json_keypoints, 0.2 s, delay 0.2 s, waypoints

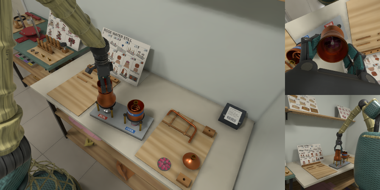R 584 -220 241, 0 0 -100, 68 73 0, 78. Base. Camera 30 -694 913, 63 28 -72, 46 -89 5
{"arm": {"points": [584.1, -219.5, 361.0, 550.8, -255.4, 241.0, 617.4, -183.7, 241.0]}, "base": [0.0, 0.0, 0.000]}

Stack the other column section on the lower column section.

{"arm": {"points": [584.0, -219.9, 351.9, 554.3, -251.8, 231.9, 614.0, -187.9, 232.0]}, "base": [0.1, 0.1, 0.001]}
